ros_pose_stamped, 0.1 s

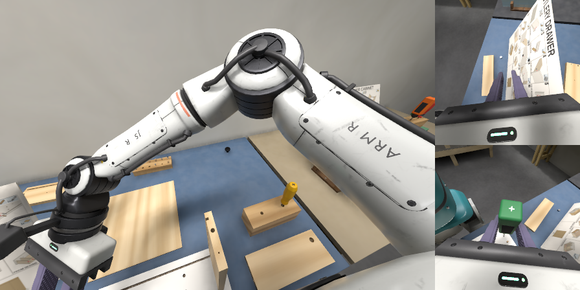R 219 239 192, -55 45 -70, 63 77 0, 42. L 376 462 242, -20 55 -81, 94 34 0, 24. Base. Camera 152 -25 566, 73 -23 -64, -30 -95 0
right_pose: {position: {x: 0.2192, y: 0.2387, z: 0.1922}, orientation: {x: -0.311, y: -0.869, z: -0.128, w: 0.364}}
right_gripper: {position: 0.0417}
left_pose: {position: {x: 0.3757, y: 0.4618, z: 0.2419}, orientation: {x: -0.546, y: -0.780, z: -0.175, w: 0.252}}
left_gripper: {position: 0.0236}
base: {forward: 0.0000, left: 0.0000, turn_left: 0.000}

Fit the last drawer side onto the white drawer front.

right_pose: {position: {x: 0.2191, y: 0.2386, z: 0.2082}, orientation: {x: -0.312, y: -0.869, z: -0.129, w: 0.362}}
right_gripper: {position: 0.0317}
left_pose: {position: {x: 0.3754, y: 0.4616, z: 0.2420}, orientation: {x: -0.546, y: -0.780, z: -0.175, w: 0.252}}
